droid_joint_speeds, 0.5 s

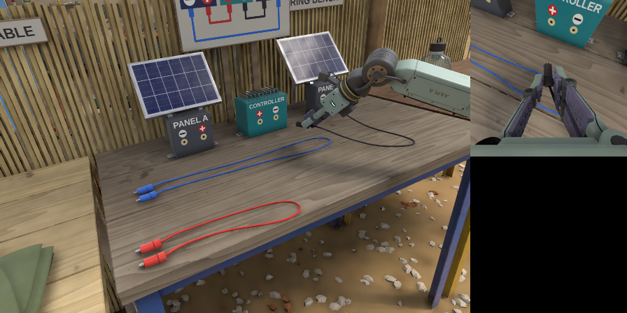R joints 75 80 -73 115 -106 64 13, 811 -93 86, 69 25 -67, 40 -91 7, 17. Torso joints 566. Base. Camera 142 442 412, 82 -35 -45, -44 -90 -10

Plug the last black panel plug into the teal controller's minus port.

[-0.42, 0.10, -0.08, -0.34, -0.47, 0.16, 0.78, 1.00, 0.000, 0.000, 0.000, 0.000]
